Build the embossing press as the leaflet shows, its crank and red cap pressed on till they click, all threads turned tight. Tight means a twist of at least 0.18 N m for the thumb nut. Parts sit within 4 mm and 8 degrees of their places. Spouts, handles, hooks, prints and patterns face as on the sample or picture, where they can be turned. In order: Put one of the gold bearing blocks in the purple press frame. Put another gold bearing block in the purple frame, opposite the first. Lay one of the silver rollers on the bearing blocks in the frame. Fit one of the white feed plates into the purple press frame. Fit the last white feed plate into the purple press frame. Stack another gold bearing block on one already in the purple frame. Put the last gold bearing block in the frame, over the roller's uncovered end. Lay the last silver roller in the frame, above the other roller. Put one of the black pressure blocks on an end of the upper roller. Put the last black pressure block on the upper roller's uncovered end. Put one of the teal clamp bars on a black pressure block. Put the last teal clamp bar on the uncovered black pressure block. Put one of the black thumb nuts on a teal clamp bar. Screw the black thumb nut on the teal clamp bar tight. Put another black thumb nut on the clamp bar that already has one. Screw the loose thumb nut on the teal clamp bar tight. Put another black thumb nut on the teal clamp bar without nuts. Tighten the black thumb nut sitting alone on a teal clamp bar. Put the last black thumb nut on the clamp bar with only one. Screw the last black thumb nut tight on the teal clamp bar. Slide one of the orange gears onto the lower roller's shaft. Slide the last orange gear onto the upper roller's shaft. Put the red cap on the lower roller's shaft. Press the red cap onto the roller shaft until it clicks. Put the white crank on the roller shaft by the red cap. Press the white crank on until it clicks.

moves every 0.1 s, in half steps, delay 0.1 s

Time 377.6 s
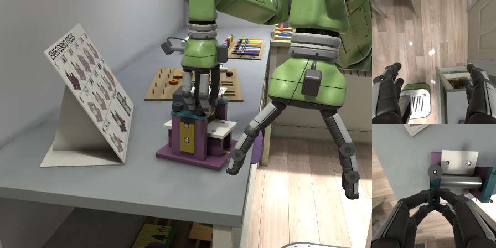C521 R508570465500600500556500583000t519498643i518504646m482505646r482496646e564521518 L535562376487597479404493528126t518574647i518426647m482426647r482574647e582535447

R503496502500606500500
R503496502500606500500
R503496502500608500500
R503496502500608500500i500457464
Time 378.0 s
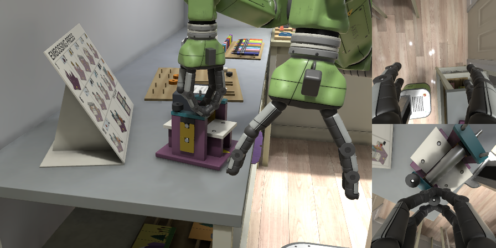C521 R508570465500600500600500507000t519499643i518505647m482505646r482496646e564524518 L535562376487597479404493528126t518574647i518426647m482426647r482574647e582535447

R503496502500608500500
R503496502500606500500
R504496500500608500500
R504496500500608500500
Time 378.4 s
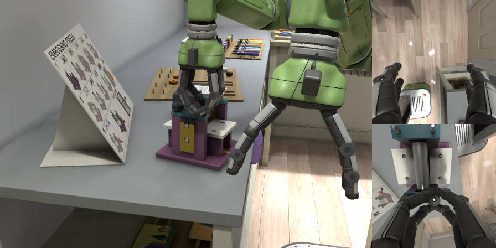C521 R508570465500600500573500432000t519499642i518506647m482505646r482496646e563525517 L535562376487597479404493528126t518574647i518426647m482426647r482574647e582535447

R503496502500606500500
R503496502500606500500
R504496500500608500500
R504496500500608500500
